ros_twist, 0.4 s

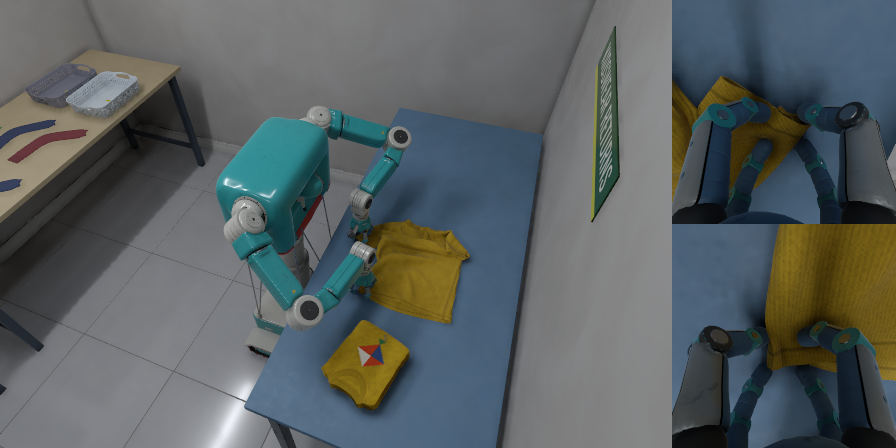R 368 -129 13, 1 0 -100, 71 -70 0, 35, tips 0 -25 122, 24 0 122, 0 24 122, -24 0 122. L 278 100 18, 0 0 -100, -71 -70 0, 35, tips 0 25 122, 24 0 122, 0 -24 122, -24 0 122. Base. Camera 658 -967 1383, -27 60 -75, 93 37 -4

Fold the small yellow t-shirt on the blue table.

right_twist: {linear: {x: -0.001, y: 0.000, z: -0.005}, angular: {x: 0.00, y: 0.01, z: 0.00}}
right_gripper: {position: 0.014}
right_thumb: {thumb_x: 0.000, thumb_y: 0.023, thumb_z: -0.007}
right_index: {index_x: -0.025, index_y: 0.000, index_z: -0.009}
right_middle: {middle_x: 0.000, middle_y: -0.026, middle_z: -0.008}
right_ring: {ring_x: 0.026, ring_y: 0.000, ring_z: -0.008}
left_twist: {linear: {x: 0.000, y: 0.000, z: -0.010}, angular: {x: 0.00, y: 0.00, z: 0.00}}
left_gripper: {position: 0.038}
left_thumb: {thumb_x: 0.000, thumb_y: 0.004, thumb_z: 0.003}
left_index: {index_x: 0.007, index_y: 0.000, index_z: 0.003}
left_middle: {middle_x: 0.000, middle_y: -0.008, middle_z: 0.003}
left_ring: {ring_x: -0.006, ring_y: 0.000, ring_z: 0.003}
cmd_vel: {linear: {x: 0.000, y: 0.000}, angular: {z: 0.000}}
